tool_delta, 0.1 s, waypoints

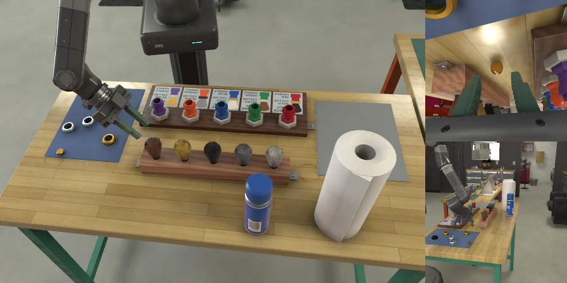R -247 745 673, 66 71 -25, 35 0 94, 37. Camera 1566, -5 77 64, 100 6 0

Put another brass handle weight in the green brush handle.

R501503519500500499500
